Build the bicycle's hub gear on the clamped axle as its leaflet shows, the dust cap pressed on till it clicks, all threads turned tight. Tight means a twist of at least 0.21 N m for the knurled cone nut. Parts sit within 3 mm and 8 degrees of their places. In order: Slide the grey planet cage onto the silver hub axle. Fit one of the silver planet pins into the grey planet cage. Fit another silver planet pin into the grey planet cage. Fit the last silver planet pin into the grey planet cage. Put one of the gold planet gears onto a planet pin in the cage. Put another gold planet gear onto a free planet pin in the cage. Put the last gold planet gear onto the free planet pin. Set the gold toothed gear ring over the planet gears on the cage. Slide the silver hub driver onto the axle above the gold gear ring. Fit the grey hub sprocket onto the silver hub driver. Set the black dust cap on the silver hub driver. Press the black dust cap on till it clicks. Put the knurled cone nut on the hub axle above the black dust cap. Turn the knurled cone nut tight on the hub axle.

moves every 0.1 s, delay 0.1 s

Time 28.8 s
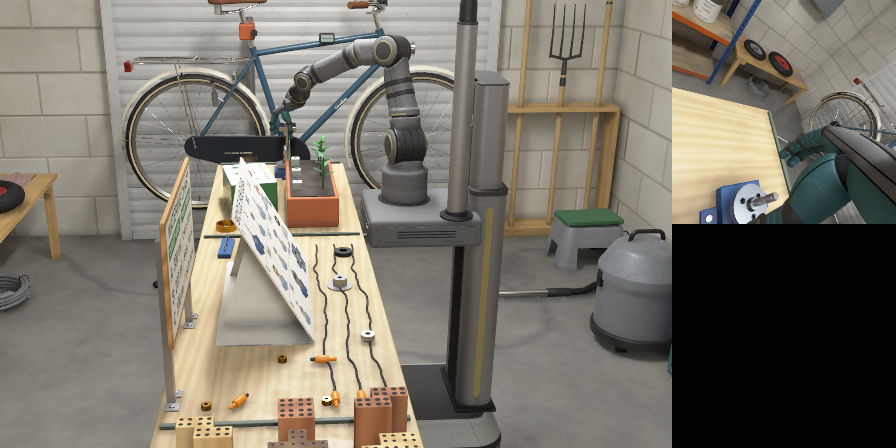C519 R460645883501600501429500571068t513499605i520579606m505579606e542571825

hold
hold
hold
R500500501
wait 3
R499500500
Rt499499500i499502500m500495499
Rt499496500i497505500m499480493
Rt500493499i495508499m499462475
Rt500492499i494507498m500464462
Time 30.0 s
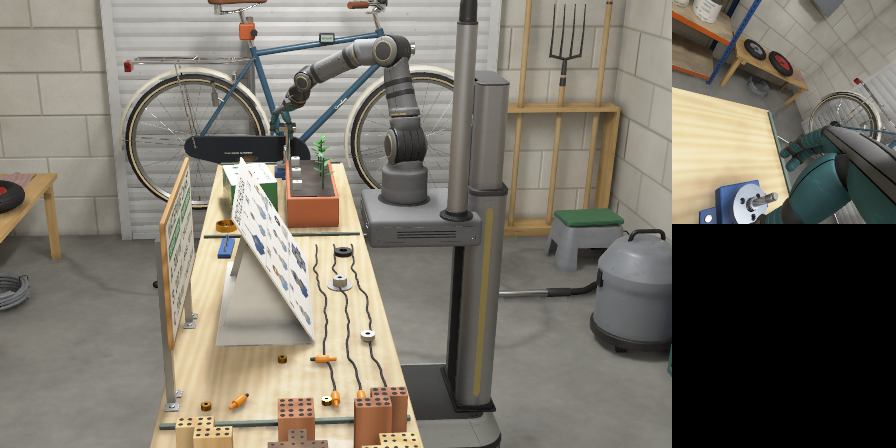C519 R460645883501600501429500571066t512497605i518583606m505566602e542571825

Rm501478465
hold
Rm500499493
Rm500500497
Ri500503499m500500499
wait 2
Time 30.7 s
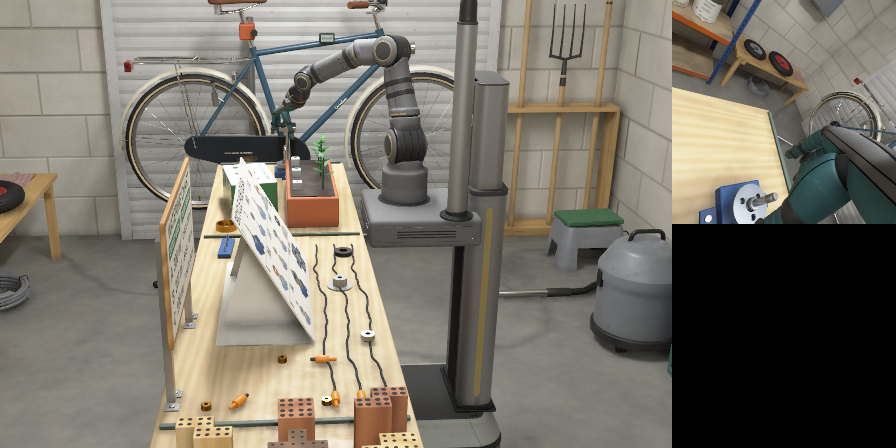C519 R460645883501600501429500571059t513490603i513586605m505537563e542571825

hold
hold
R495500487500497500500t500508501i500496501
R491500473499494501500t500513501i500491501e504497493
R485500456499489501500t500515501i500488501
R482501446499487502500t500512500i500490500
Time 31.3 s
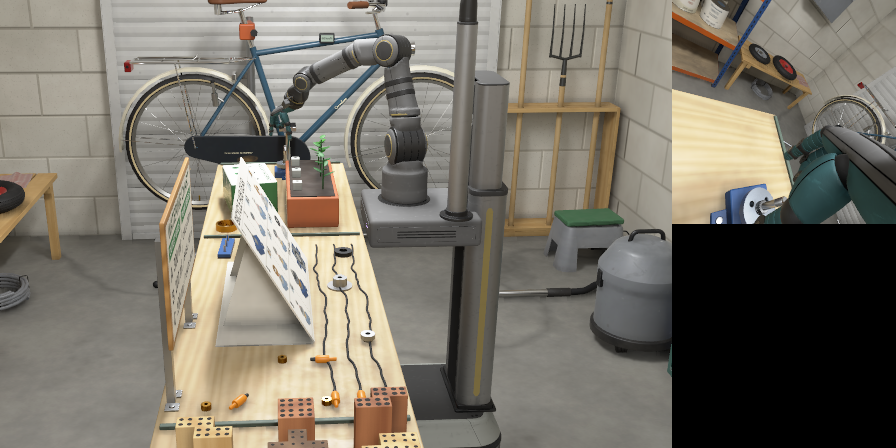C519 R459645878500600500426500568048t513499605i513581606m505537563e542571824

R479501437499484502500t500512500i500490500
R479501432499483502500t500513500i500489500
R480501429499482502500t500513500i500489500
R481501428498483501500t500510500i500489500
R482502427498483501500t500508500i500488500
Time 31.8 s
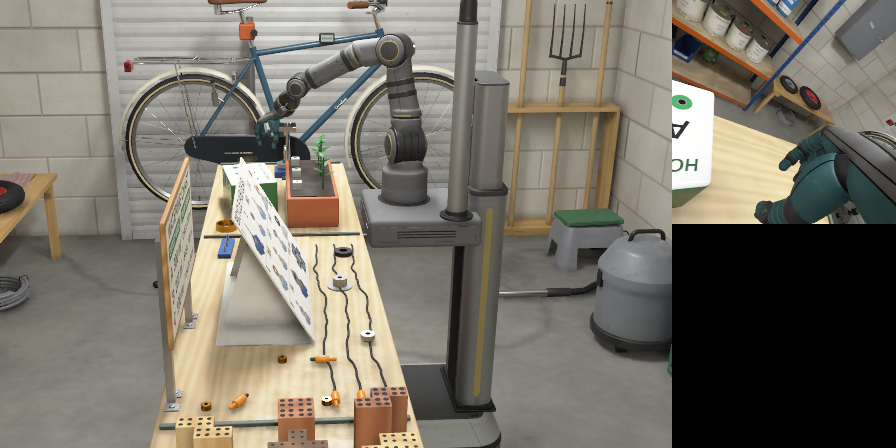C519 R450645850497600499412498548021t513517605i513565606m505537563e543569815

R484501427498483501500t500500499i500496499
R486502427498483502500t501508498i501490498m500500498
R487501427498483502500t500503500i500496500m500501500
R488501426498483501500t500504499i500495499m500500499
R490501426498483501500t500509498i501490497m500500498
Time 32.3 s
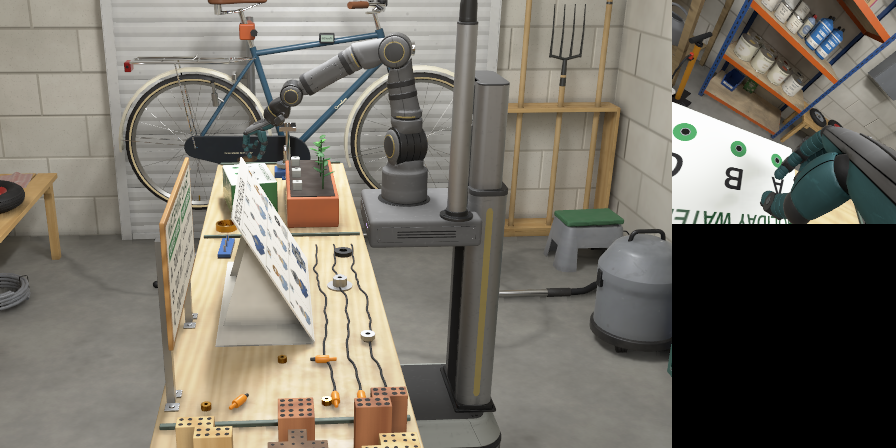C519 R444646818496600496403497525008t513525604i513553605m505537562e543568809

R492501426498482501500t500498500i500501500m500500501
R494502426497482501500t500504499i500496499m500500501
R494501426497482501500t500496502i499505502e481505513
R493501426497482501500t500503500i500498500e475507513
R492501426498482501500t501510497i502491497m500500497e469510510
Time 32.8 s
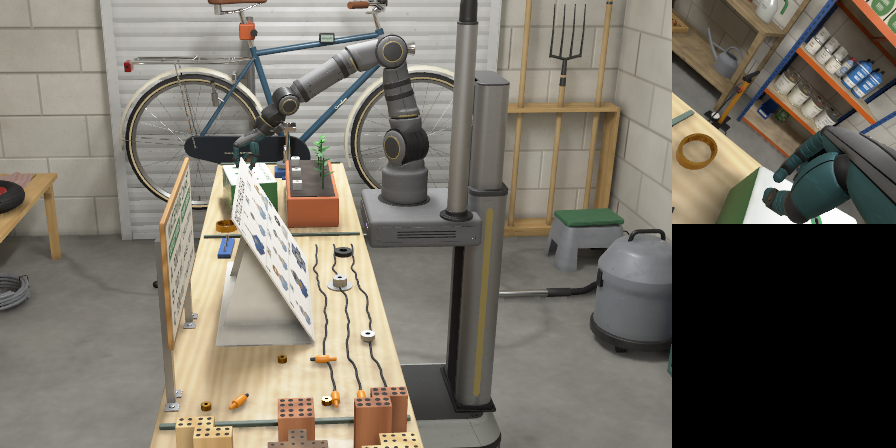C519 R441646786496600492400496499004t513527604i513551604m505537562e539569811

R490502426498482501500t500498501i500503501m500500501e464513505
R489502426498483501500m500500501e459516500
R488504427497483501500i498508502
R488513431497483501500
R488524438497483500500
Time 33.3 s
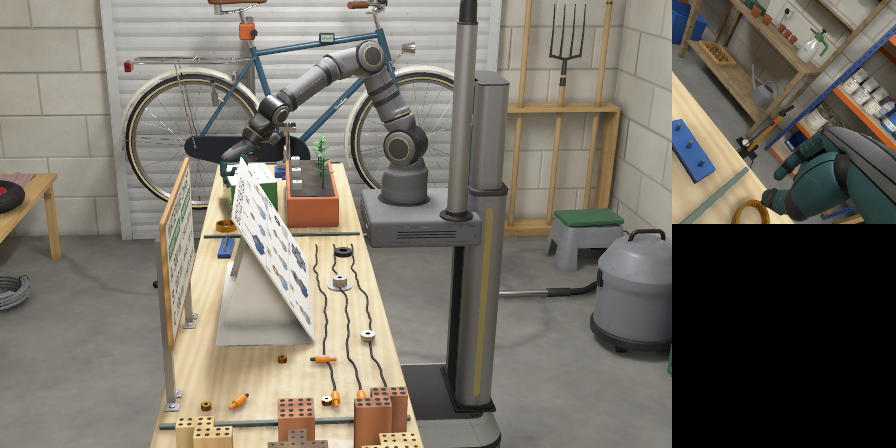C519 R436647753498599489404495473007t513526605i513553605m505537562e523575813

R491537454498488500500
R494544472
R497543487
R499535496
R500521500
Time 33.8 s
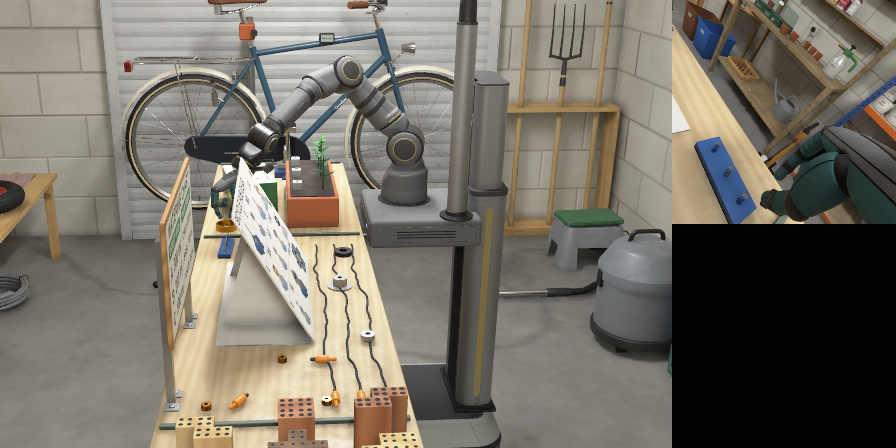C519 R433663737500599487408494461007t513525605i513553605m505537562e508585806

hold
R500502502
hold
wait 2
R500507497
R501514495
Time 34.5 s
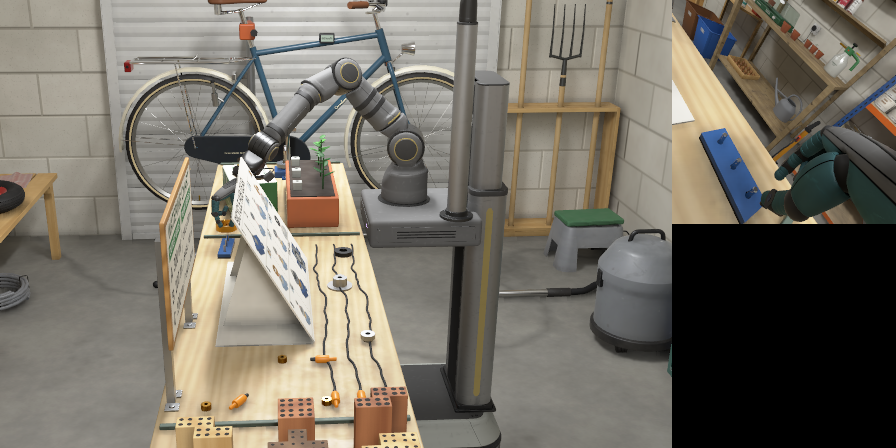C519 R433667737499599486408494461007t513525605i513553605m505537562e507586804

R501519495
R501517497
R501511500
R500505501500499500500
R500501501
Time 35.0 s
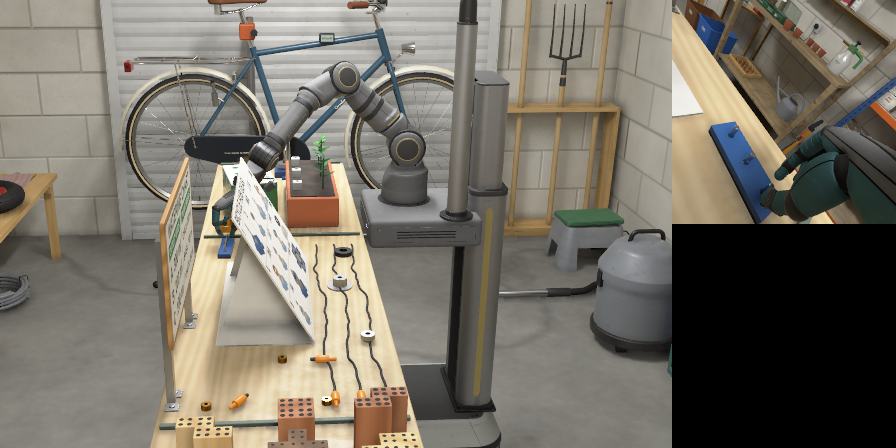C519 R434674736499599486408494461007t513525605i513553605m505537562e506587800

hold
hold
Rt500505499i500498500
Rt500506499i501496500
Rt500505500
Ri501496500
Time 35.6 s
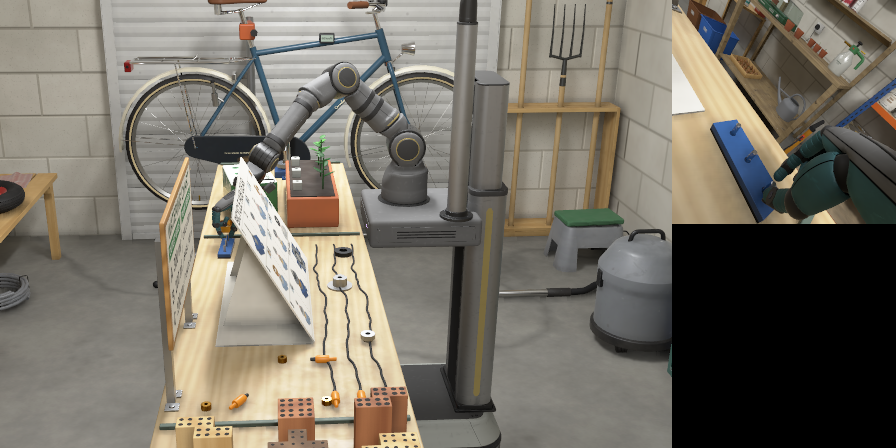C519 R434674736500599486409494460002t513529604i513551605m505537562e506587800

Rt500502499i500497499m500500499
Rt500501500i500499500m500499500
Rt500503499i500499499
Rt500504499i500497499m500500498
Ri500497499m500500497
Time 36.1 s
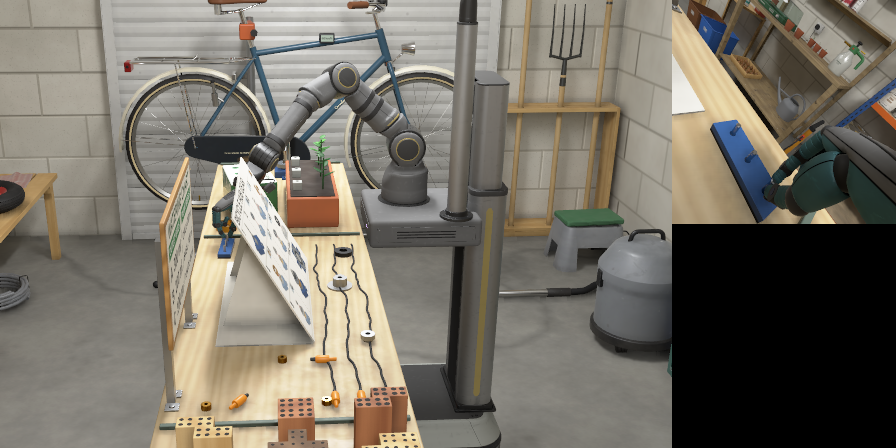C519 R434674736500599486409494460000t513532604i514548605m505536562e506587800

Ri500498500
Rm500500497
R500498500
R500496500t500501500
R500492500
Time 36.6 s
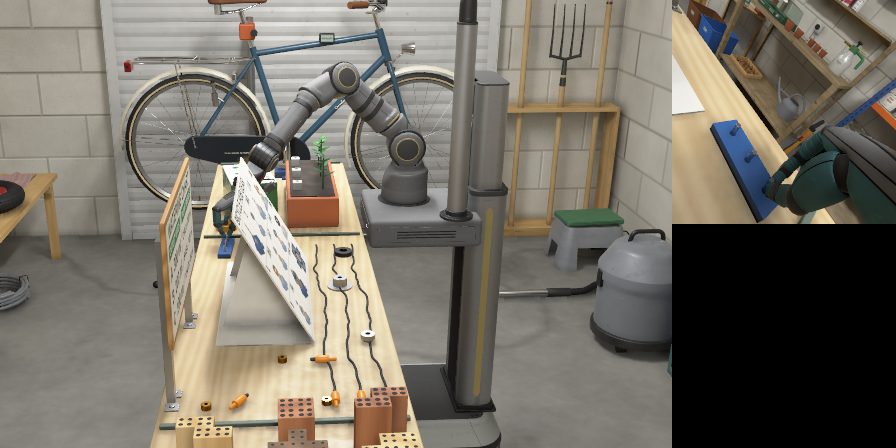C519 R434674736500599486409494460000t513534604i514547605m505537558e506587800

R500487501
R500480501t500502500i500499500
R500473501t500497501i500501501m500500505
R500462500
R500452503m500500504e510491517
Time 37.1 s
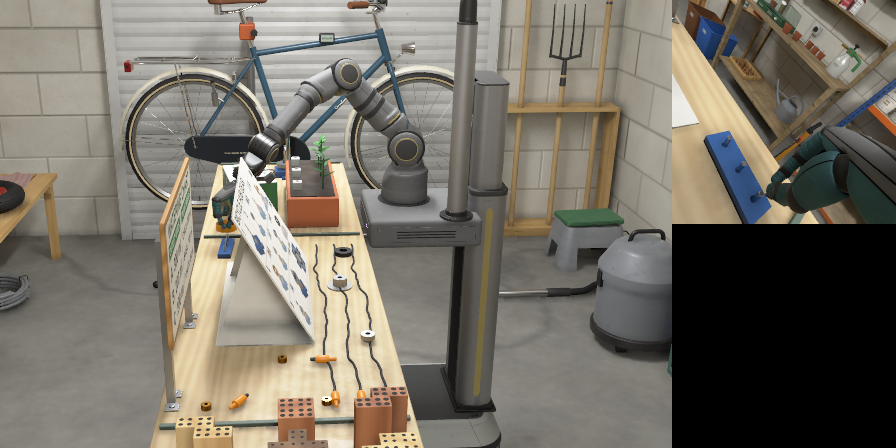C519 R434666736499599486409494460000t513533604i514547605m505536560e507586803

R502445514e516487524
R504444529e522484530
R506456548e528483536
R508472562500499500500e531486540
R509487572e531491543
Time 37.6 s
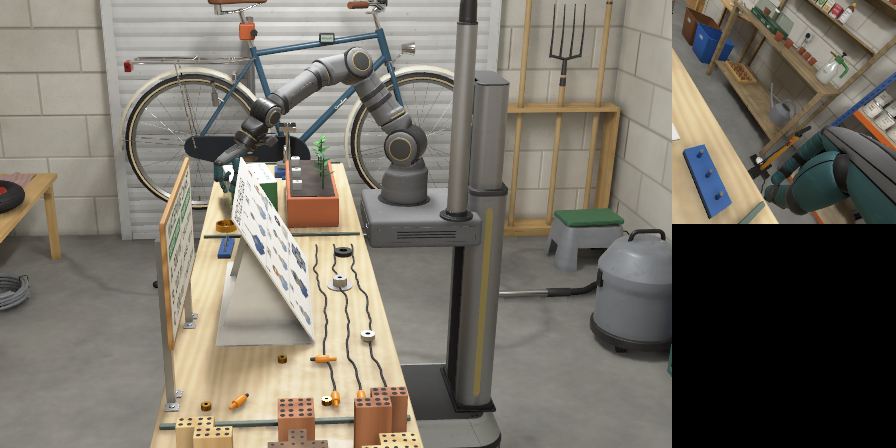C519 R435645746499599486409494460000t513531605i514547606m505536563e515580813

R510495575e531496545
R510499576500499499500
R510500576
R510500577500499499500
R511500577
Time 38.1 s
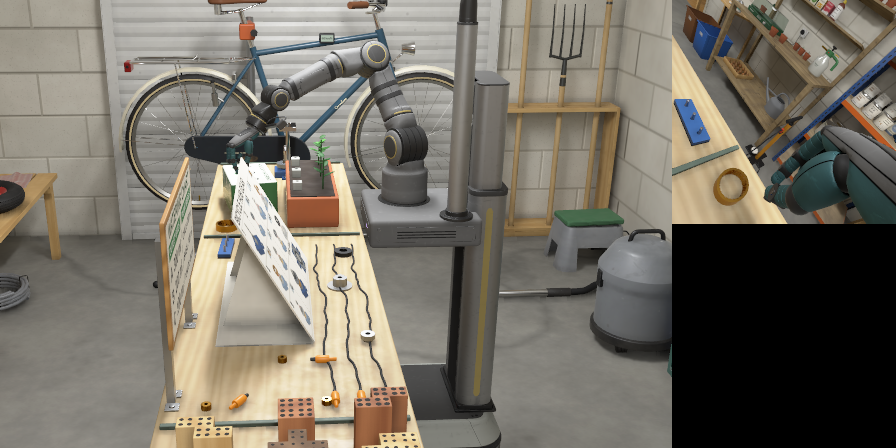C519 R440643778499599486409494459000t513531605i514547606m505536563e528578832

R511500576501499500500
R510500576501499500500
R510500576e525527539
R510500576500499499500e524529535
R510501576500499499500
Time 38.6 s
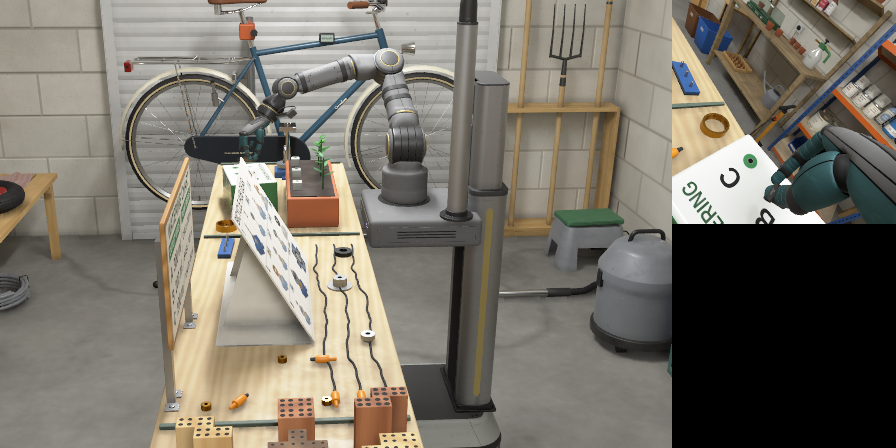C519 R444643811499599487410494457000t513531605i514547606m505536563e541586850

R510501575
R509500575501499499500
R509500575
R510500575500498500500
R510500575
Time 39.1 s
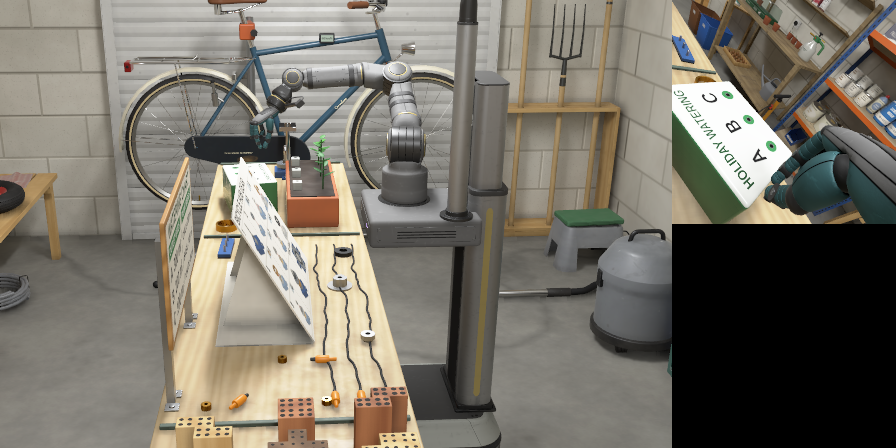C519 R449643844500599487410495456000t513531605i514547606m505536563e549598861

R510500575500499500500e497522512
R510501574501499499500e491521510
R510500574e483521509
R510501574
R509504573
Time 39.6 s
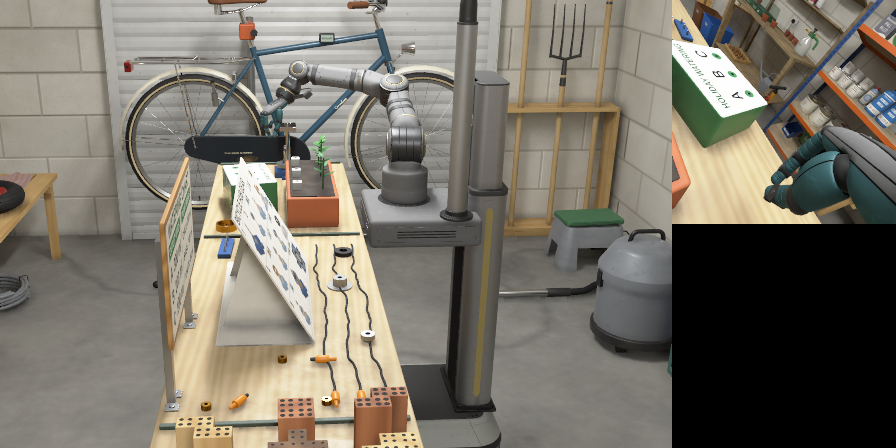C519 R454643876501599487411495454000t513531605i514547606m505536563e547607866

R508510568501499500500
R506523550
R504535530
R503538510
R504534499
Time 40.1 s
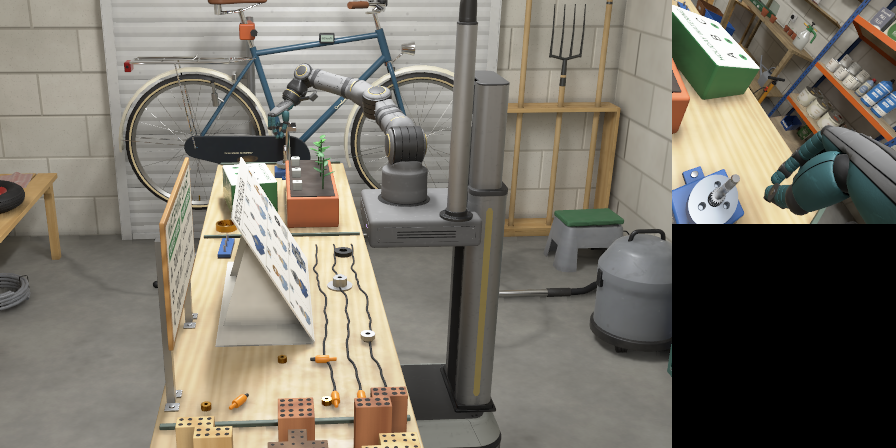C519 R457652899501599487412495453000t513531605i514547606m505536563e535617867

R505528492
R505524490
R504516492
hold
hold
